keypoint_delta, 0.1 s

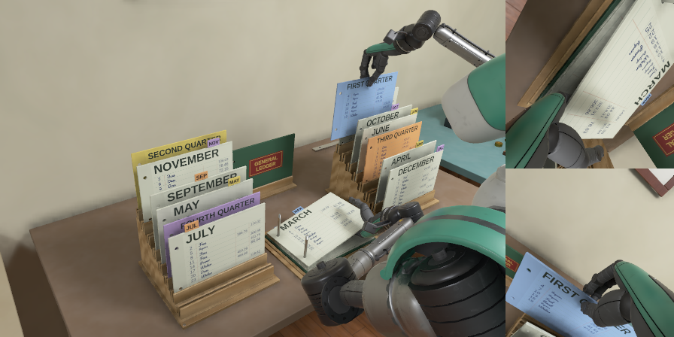R 338 367 1198, -10 99 14, -56 -17 81, 0, tips 15 42 124, 24 54 125, 6 53 125, -10 43 56, -22 42 51. L 283 662 987, -40 -6 91, 4 -100 -4, 38, tips 15 -22 125, 21 -80 123, 4 -70 125, -13 -71 122, -28 -70 109. Base. Camera 738, 1 48 88, 100 -2 0

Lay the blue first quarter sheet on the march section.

R454490472505500495505502495t504530485i496485493m499485492r500500500l500500500 L525499494508505504510497504t500500500i500507502m500499500r500500500l500496500 B500500500
